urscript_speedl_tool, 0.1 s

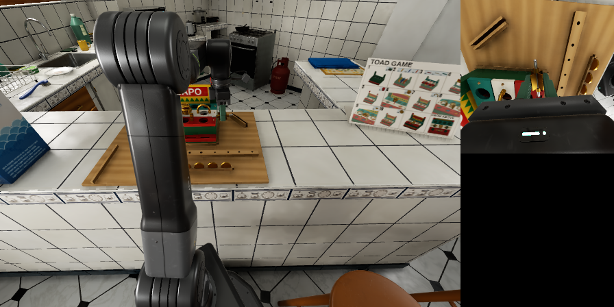R -31 375 637, 0 100 0, 17 0 -98, 23. Base. Head -32 42. Camera 505, 0 67 74, 100 0 0

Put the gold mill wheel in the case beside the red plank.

speedl(in_tool([-0.231, -0.074, -0.102, 0.00, 0.02, 0.22]), a=5)
rq_move(255)
set_base([0.000, 0.000, 0.00])
set_head([0.00, 0.00])
